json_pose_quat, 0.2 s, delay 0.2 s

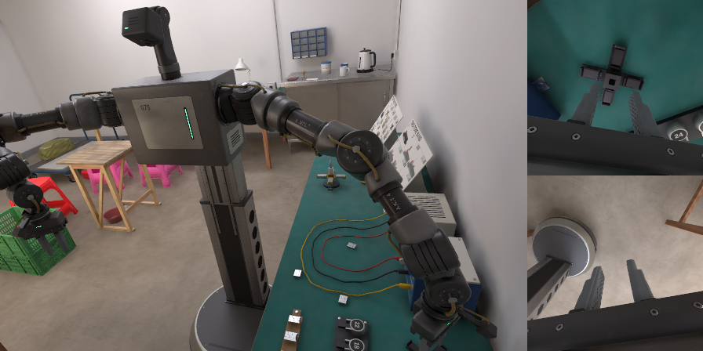R 414 -332 217, 0 0 -100, 56 -83 0, 33. L 397 743 71, 0 1 -100, 78 -63 -1, 42. Base. Camera 892 597 780, -82 -33 -46, -30 94 -13
{"right": {"position": [0.414, -0.332, 0.217], "rotation": [0.001, -0.955, -0.295, -0.001], "gripper": 0.033}, "left": {"position": [0.397, 0.743, 0.071], "rotation": [0.003, -0.903, -0.429, 0.000], "gripper": 0.042}, "base": [0.000, 0.000, 0.000]}

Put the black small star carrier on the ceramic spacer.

{"left": {"position": [0.394, 0.747, 0.046], "rotation": [-0.001, -0.905, -0.425, -0.002]}}
